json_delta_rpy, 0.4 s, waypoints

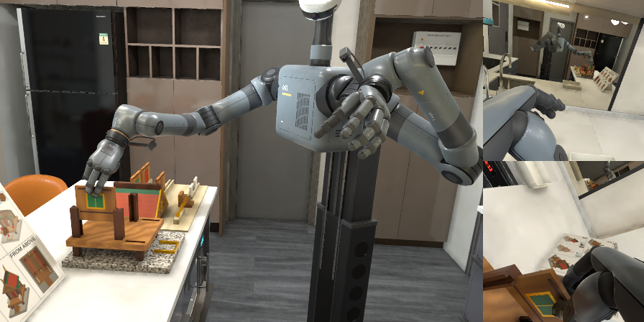R 724 1 1129, 40 -16 -90, 40 92 1, 1, tips 16 37 123, 24 55 125, 6 55 125, -14 43 56. L 328 492 1363, 76 -3 -66, -15 -98 -13, 96, tips 17 13 122, 29 -106 123, 6 -107 125, -18 -107 121. Base. Camera 733 1045 1493, -37 -89 -27, -93 37 3

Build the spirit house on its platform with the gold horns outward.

{"right": {"position": {"x": 1.5, "y": -0.6, "z": -49.1}, "grip": 0.00, "thumb": {"thumb_x": 5.3, "thumb_y": 33.0, "thumb_z": -16.8}, "index": {"index_x": -1.5, "index_y": -18.4, "index_z": -8.5}, "middle": {"middle_x": 0.0, "middle_y": -16.9, "middle_z": -9.3}, "ring": {"ring_x": 0.1, "ring_y": 0.1, "ring_z": 0.0}}, "left": {"position": {"x": 2.6, "y": 0.3, "z": -0.6}, "rotation": {"roll": 0.0, "pitch": 0.1, "yaw": 0.0}}}
